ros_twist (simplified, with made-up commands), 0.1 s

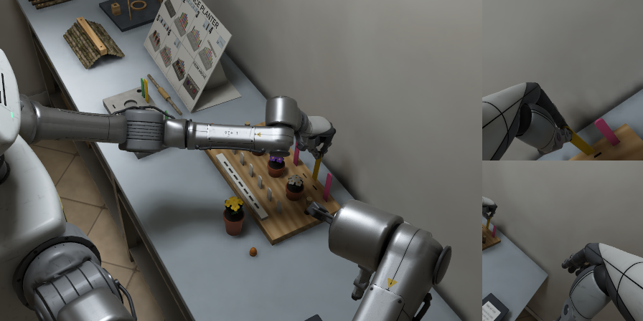R 496 -460 515, 0 0 -100, 100 0 0, 104, tips 9 -10 133, 25 112 135, 7 113 135, -11 113 131. L 852 13 165, 11 -1 -99, -99 13 -11, 0, tips 18 -44 133, 18 -56 135, 7 -47 71, -11 -45 63. Base. Camera -15 -723 1327, 43 53 -73, 79 -61 2

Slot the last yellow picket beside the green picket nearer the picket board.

right_twist: {linear: {x: 0.000, y: 0.000, z: 0.000}, angular: {x: 0.00, y: 0.00, z: 0.00}}
right_gripper: {position: 0.104}
right_thumb: {thumb_x: 0.000, thumb_y: 0.000, thumb_z: 0.000}
right_index: {index_x: 0.000, index_y: 0.000, index_z: 0.000}
right_middle: {middle_x: 0.000, middle_y: 0.000, middle_z: 0.000}
right_ring: {ring_x: 0.000, ring_y: 0.000, ring_z: 0.000}
left_twist: {linear: {x: -0.048, y: 0.135, z: 0.172}, angular: {x: 0.00, y: 0.00, z: 0.00}}
left_gripper: {position: 0.000}
left_thumb: {thumb_x: 0.000, thumb_y: 0.000, thumb_z: 0.000}
left_index: {index_x: 0.000, index_y: 0.000, index_z: 0.000}
left_middle: {middle_x: 0.000, middle_y: -0.010, middle_z: -0.010}
left_ring: {ring_x: 0.000, ring_y: 0.000, ring_z: 0.000}
cmd_vel: {linear: {x: 0.000, y: 0.000}, angular: {z: 0.00}}
